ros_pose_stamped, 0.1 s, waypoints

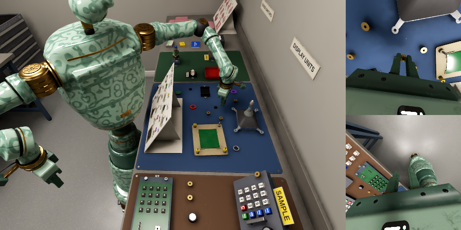R 340 -371 252, 0 0 -100, -95 -31 0, 25. L 379 483 73, 0 1 -100, 32 -95 -1, 15. Base. Camera 841 -263 848, -55 44 -71, 67 74 -5
right_pose: {position: {x: 0.3398, y: -0.3714, z: 0.2520}, orientation: {x: 0.810, y: -0.586, z: 0.000, w: 0.000}}
right_gripper: {position: 0.0251}
left_pose: {position: {x: 0.3793, y: 0.4830, z: 0.0728}, orientation: {x: -0.987, y: -0.162, z: 0.001, w: 0.003}}
left_gripper: {position: 0.0152}
base: {forward: 0.0000, left: 0.0000, turn_left: 0.000}

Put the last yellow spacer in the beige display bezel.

right_pose: {position: {x: 0.3394, y: -0.3721, z: 0.2514}, orientation: {x: 0.809, y: -0.588, z: -0.003, w: 0.001}}
left_pose: {position: {x: 0.4155, y: 0.4246, z: 0.0845}, orientation: {x: -0.986, y: -0.165, z: 0.003, w: -0.002}}
left_gripper: {position: 0.0104}
